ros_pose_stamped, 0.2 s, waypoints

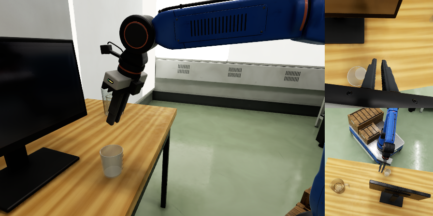R 712 -552 900, 20 -35 -92, -87 -50 0, 14. Camera 867 -25 1130, -51 -79 -33, -85 53 4
pose: {position: {x: 0.7124, y: -0.5516, z: 0.8999}, orientation: {x: 0.848, y: -0.490, z: 0.175, w: 0.104}}
gripper: {position: 0.0136}

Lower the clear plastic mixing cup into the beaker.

pose: {position: {x: 0.7263, y: -0.5036, z: 0.8848}, orientation: {x: 0.859, y: -0.472, z: 0.172, w: 0.093}}
gripper: {position: 0.0132}
